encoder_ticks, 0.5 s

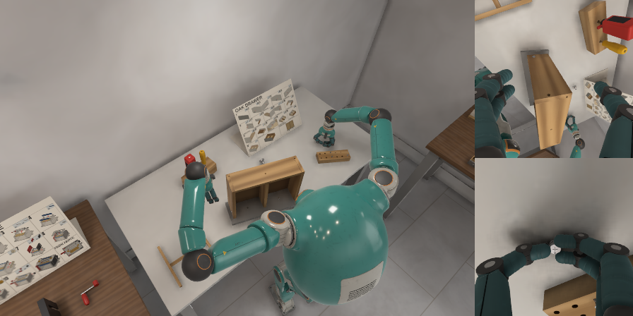R joints 105 61 -125 72 -60 50 -27, 553 -370 4, -1 -1 -100, -70 -71 1, 4, tips 0 -12 129, 12 8 130, -12 9 130. L joints 89 129 -56 124 -52 76 16, 338 383 336, 27 -23 -93, 95 -8 30, 110, tips 0 65 145, 12 -63 147, -12 -63 147. Torso joints 450. Base. Camera -318 513 1403, 56 -22 -80, -38 -92 -2
3247,2742,621,2872,1371,2621,1742,4,0,-12,129,12,8,130,-12,9,130,3058,3518,1415,3459,1452,2912,2226,110,0,65,145,12,-63,147,-12,-63,147,450,0,0,2048

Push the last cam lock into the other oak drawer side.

3275,2760,621,2892,1366,2641,1748,0,0,-11,128,12,7,129,-12,7,129,3058,3517,1415,3459,1452,2912,2226,111,0,65,145,12,-63,147,-12,-63,147,450,0,0,2048
